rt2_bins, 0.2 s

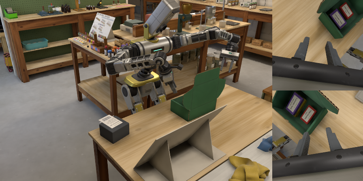R 520 -207 208, 14 42 -90, 77 -62 -17, 40. L 523 227 217, 22 -48 -85, -80 -58 12, 40. Base. Camera 1437 -1091 842, -74 50 -46, 57 82 -1

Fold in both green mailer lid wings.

0 149 113 133 146 107 178 161 153 114 128 116 114 76 161 128 128 128
